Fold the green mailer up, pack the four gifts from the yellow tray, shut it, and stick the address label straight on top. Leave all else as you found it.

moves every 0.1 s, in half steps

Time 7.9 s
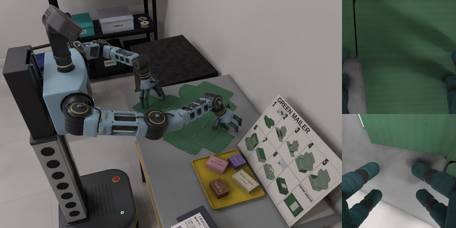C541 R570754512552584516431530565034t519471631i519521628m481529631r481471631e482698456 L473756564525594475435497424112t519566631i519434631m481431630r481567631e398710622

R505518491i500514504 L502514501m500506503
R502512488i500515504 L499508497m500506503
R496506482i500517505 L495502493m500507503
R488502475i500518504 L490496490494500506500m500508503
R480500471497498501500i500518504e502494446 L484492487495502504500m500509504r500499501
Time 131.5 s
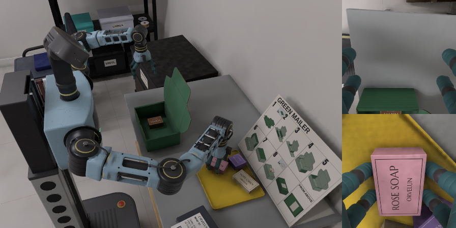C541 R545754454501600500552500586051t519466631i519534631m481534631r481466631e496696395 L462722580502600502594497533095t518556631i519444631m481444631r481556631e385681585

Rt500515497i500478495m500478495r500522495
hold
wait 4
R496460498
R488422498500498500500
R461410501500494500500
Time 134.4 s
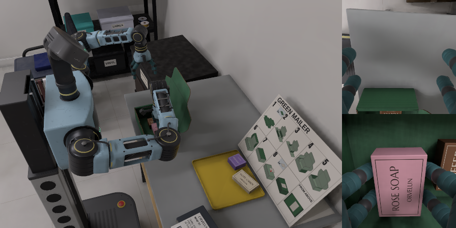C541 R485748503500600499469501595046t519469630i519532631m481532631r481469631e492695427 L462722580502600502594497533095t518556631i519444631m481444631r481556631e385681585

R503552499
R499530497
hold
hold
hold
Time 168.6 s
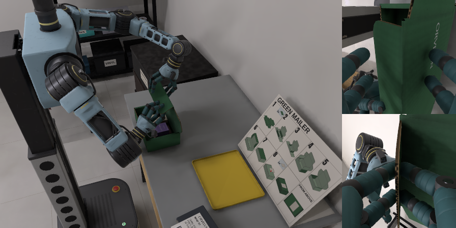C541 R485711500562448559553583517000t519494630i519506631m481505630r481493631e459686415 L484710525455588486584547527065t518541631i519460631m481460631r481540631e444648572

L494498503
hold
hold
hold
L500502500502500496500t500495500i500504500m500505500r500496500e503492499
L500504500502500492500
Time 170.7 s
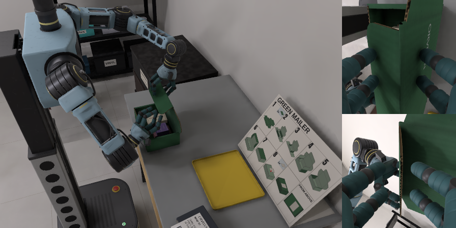C541 R479716490564453560549586516028t519478631i519522631m481522631r481478631e456685408 L485712526468594489590534529044t518529631i519469631m481469631r481529631e442646576

R496474366487500541500 L500506500505500482500i500506499
R505460354486500547500 L500504500505500487500m500505499
R505458361487500545500 Lr500496499
R503468403492502532500
R501482453496502516500
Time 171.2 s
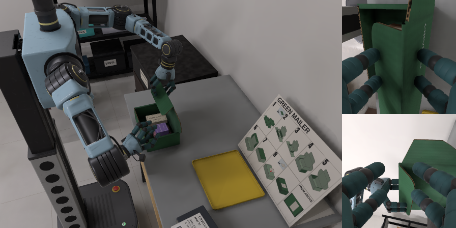C541 R479710461575482564518598506030t519477631i519523631m481523631r481477631e454662379 L485712526475597492592526530039t518527631i519472630m481472630r481526631e441646579

hold
hold
hold
hold
hold
R496500503
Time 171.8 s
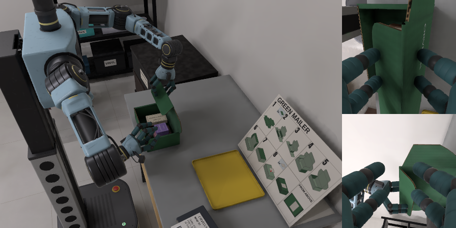C541 R479710460576484563516599505030t519477631i519523631m481523631r481477631e454660378 L485712526475597492592526530039t518527630i519472630m481472630r481526630e441646579

Lr500498500
Lt500501500m500502500
Li500502500
hold
Lt500499500i500503500m500503500r500497499
Lt500500501i500500501m500500501r500502501
L499502502500500496500t500498500i500504500m500503500r500496500
L499504502503500490500t500495499i500508499m500508499r500492499
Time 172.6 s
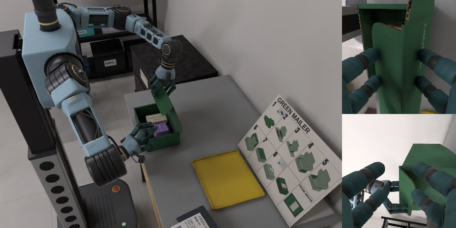C541 R479710460576484563516599505030t519477631i519523631m481523631r481477631e454661378 L485712526476597492592525530040t518528631i519472631m481471631r481527631e441646579

L501506503504500484500
L501506503506500481500
L500506500505500482500
Li500504499m500504499
L497502501
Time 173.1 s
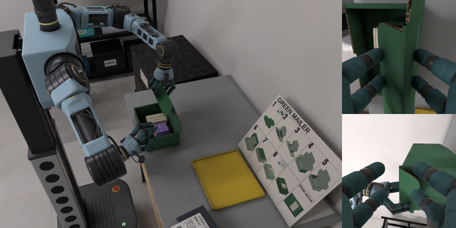C541 R479710460576484563516599505030t519477631i519523631m481523631r481477631e454661378 L486713526487599496594513530030t518523630i519477630m481477630r481522630e439645581

Lt500499500i500505499m500504499r500494498
Lt500498500i500506499m500506499r500493498
Lt500497499i500507498m500507498r500492497
Lt500497499i500508498m500508498r500491497
L497500501501500498500t500496499i500508498m500508498r500490497
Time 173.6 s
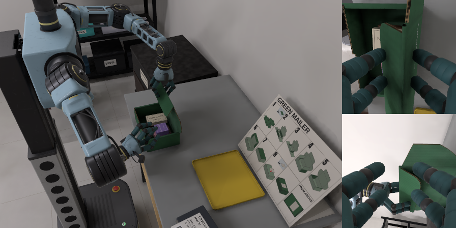C541 R479710460576484563516599505030t519477631i519523631m481523631r481477631e454661378 L486714526488599496594513530026t518522629i519479630m481479630r481521629e439645581

L499500502502500492500t500496499i500509497m500509497r500489497
L502502501506500485500t500495499i500509497m500509497r500488497
L502502501506500481500i500510497m500509497r500488496
L500502500505500482500t500496499i500509497m500509497r500488496
L499502502504500489500t500490497i500515495m500515495r500482494
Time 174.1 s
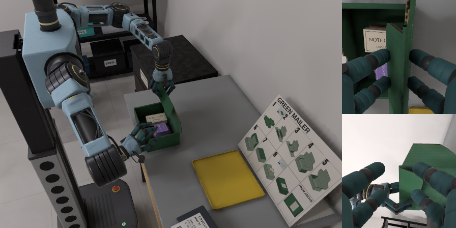C541 R479710460576484563516599505030t519477631i519523631m481523631r481477631e454661378 L487714526496600499595504531018t518518629i519484629m481483628r481517629e438645583

Lt500489497i500515495m500515495r500481493
Lt500490497i500515494m500515494r500481493
Lt500492498i500514494m500515494r500484493
Lt500492498i500515494m500516494r500483493
Lt500491497i500516493m500517493r500482492
Lt500494498i500512495m500513494r500486494
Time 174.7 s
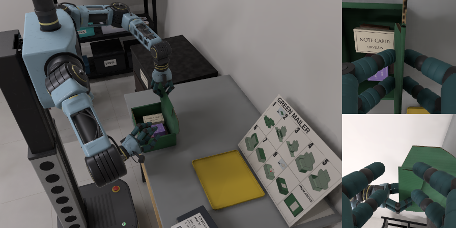C541 R479710460576484563516599505030t519477631i519523631m481523631r481477631e454661378 L487714526500600500595500531003t518510628i519491628m481490628r481509628e438645583

L497498501498500504500t500497499i500506497m500506497r500493497
L499496502497500510500t500499499i500501499m500501499r500499499
L501496503494502515500t500501500i500498500m500498500r500501500
L501494503493500517500i500500499m500500499r500500499e512496486
L501492503495500518500i500500499m500500499r500501499
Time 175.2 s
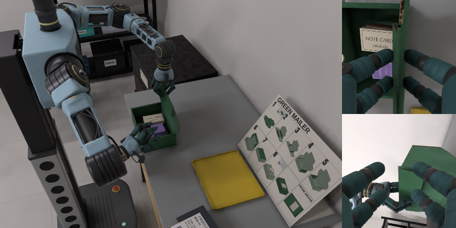C541 R479710460576484563516599505030t519477631i519523631m481523631r481477631e454661378 L487714526491600497595510531010t518513628i519487629m481486629r481512629e439645582

L502490501496500516500r500499499
L500486500494500515500t500511501i500490501m500490501r500511501
L498482499495500513500t500512502i500490502r500512502
L497478501496500511500t500519501i500482501m500483501r500519501
L499480502496500511500t500508501i500488501m500488501r500509501
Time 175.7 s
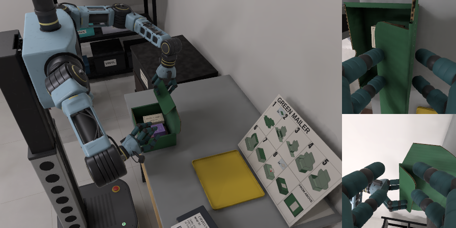C541 R479710460576484563516599505030t519477631i519523631m481523631r481477631e454661378 L487710526480598493593521530039t518529630i519473630m481473630r481527630e441644579

R497500501 L501476503497500510500t500510501i500480500m500481501r500512501
L505466503498500508500i500483500m500484500r500507501
L507456504i500491500m500486499
L509448505498500504500i500502500m500496500
L509444505i500506501m500505501
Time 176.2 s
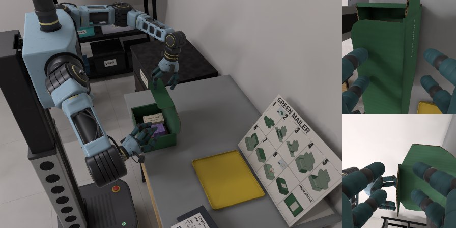C541 R479710460576484563516599505030t519477631i519523631m481523631r481477631e454661378 L489703527475597492592526530061t518535631i519458631m481456630r481535631e442642578

L509444505499500502500i500506501m500508501
L507456504
L503474504i500502500m500504500
hold
hold
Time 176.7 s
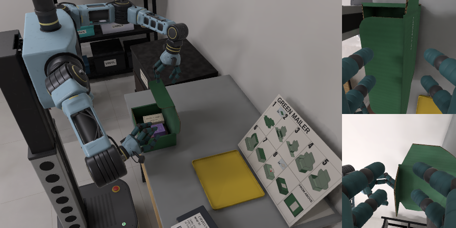C541 R479710460576484563516599505030t519477631i519523631m481523631r481477631e454661378 L491695527474596492592527529055t518535631i519464631m481464631r481535631e443639578

Lm500501500
Lt500499500i500501500m500501500r500499500
R530502496 L488490530t500488500i500512500m500512500r500488500
R577508488 L475476575e467480552
R614512483498504499500 L462464614497500501500t500493500i500508500m500508500r500493500
R626510482496510503500 L457460629496498500500t500490497i500515496m500515496r500485496
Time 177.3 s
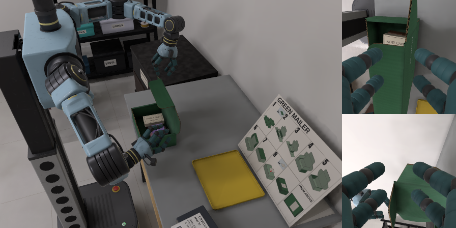C541 R493712457576484563517598505030t519477631i519523631m481523631r481477631e455659378 L487691540475596491592527529034t518525631i519474631m481474631r481526631e438636585

R603504488489532508500e520492509 L457472616479494493500t500498500i500503500m500504500r500497500
R565494497480560516500 L460492590454486484500t500491497i500513496m500513496r500486496
R531486506470582529500 L461514563432476470500t500502501i500497501m500497501r500503501
R512482511466592545500 L462530545421464457500
R506480515468588562500 L459540537430452441500m500494502
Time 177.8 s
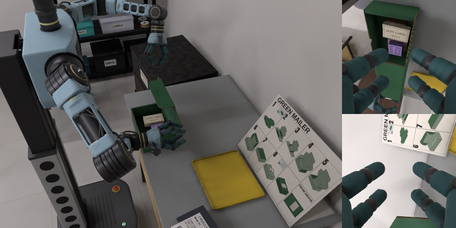C541 R506710456597503526500599487030t519477631i519523631m481523631r481477631e459662382 L480691555493589456592523532024t518521630i519481630m481480630r481519630e411641605

R504482514474582577500 L458548534444442431500
R507480513482568591500e548520565 L462542527464446437500
R508478511495554600500 L472528519482460454500t500501500
R511476508513538605500 L484514509494476474500
R513476505533524607500 L495506502498488487500
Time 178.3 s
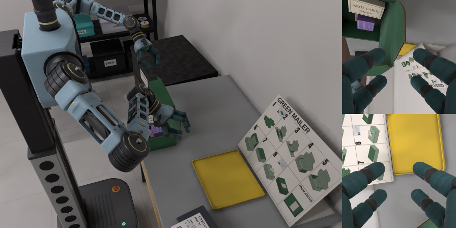C541 R509708458568570478428569496030t519477631i519523631m481523631r481477631e467665393 L474698561544567441581499559029t518523631i519478631m481477631r481522631e379640610

R514474503553508600500
R512474502573494588500
R510474499589484571500
R511474497599478557500
R510474499607476538500 L496498498
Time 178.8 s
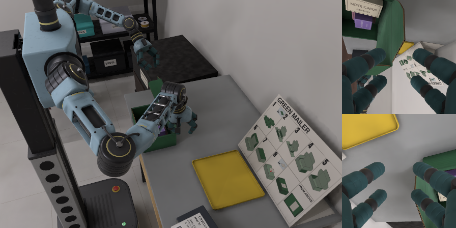C541 R510705459518595524402516511030t519477631i519523631m481523631r481477631e462652379 L474699561546566441580498560029t518523631i519478631m481477631r481522631e378639610

R511476501609478521500
R491474516589488508500
R456472538557496500500
R442478543528500499500
R453486531 L497500501
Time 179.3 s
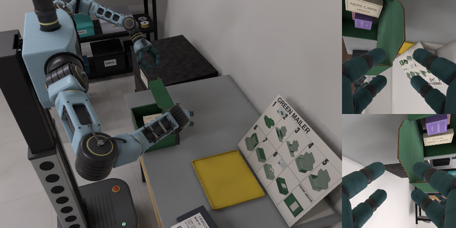C541 R504699466506568574400503506030t519477631i519523631m481523631r481477631e452642370 L474699560546566441580498560029t518523631i519478631m481477631r481522631e378639610

hold
hold
R498500499502498501500
hold
hold
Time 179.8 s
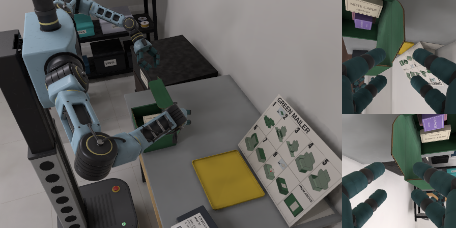C541 R503699467505567574400502505030t519477631i519523631m481523631r481477631e452642370 L475699560546566441580498560029t518523631i519478631m481477631r481522631e378639610

hold
R497506501e500506500 L497504501e504502502
R498520499e500520500 L498518499e504516502
R498536499e500536500 L498536499e502536501
R498548499e500548500 L498550499e503550499
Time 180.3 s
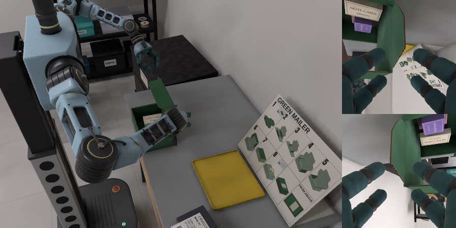C541 R502703467505567574400502505030t519477631i519523631m481523631r481477631e452645370 L474703560546566441580498560029t518523631i519478631m481477631r481522631e378642610

R498550499e500550500 L498552499e503552499
R498542499e500546500 L498544499e500546500
R498526499e500532500 L498526499e500530500
hold
hold
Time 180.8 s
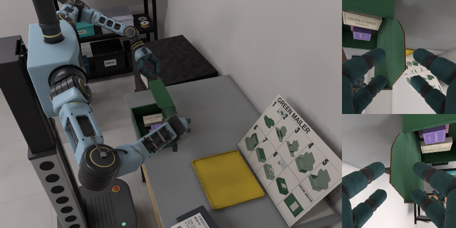C541 R503710467505567574400502505030t519477631i519523631m481523631r481477631e452653370 L474710560546566441580498560029t518523631i519478631m481477631r481522631e378650610

hold
R502518517t500501500i500497500m500498500r500503500 L510516485t500498500i500502500m500503500r500497500
R506534535t500507498i500488497m500488497r500512497 L522532469t500492498i500511497m500512497r500488497
R507546550t500503500i500494499m500495499r500506499 L532544458t500496499i500506499m500506499r500494499
R505546553500502500500t500510497i500485495m500485495r500515495 L531546456t500490497i500515495m500515495r500485495
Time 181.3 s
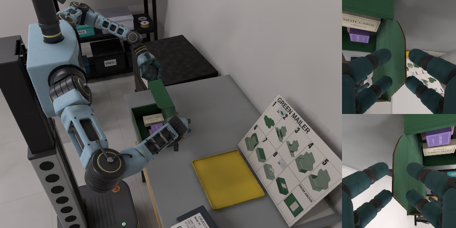C541 R504716473505566575400502505018t519481630i519516630m481516629r481484630e454660373 L479716555545566441580499560017t518518630i519484629m481484629r481515629e383654610

R497538542t500502501i500498501m500499501r500497501 L522536464t500498502i500501502m500501502r500499502
R493522526t500502501i500499502m500499502 L509524475t500498501i500500502m500501502r500499502
R489510512501500498500t500498502i500501503m500501503 L499512486t500505502i500498503m500494503r500501503
R487504502t500497501i500498502m500499502 L493504492501498498500i500502501r500498501
R489502499502500496500i500496500m500496500 L489500494i500504500r500496500
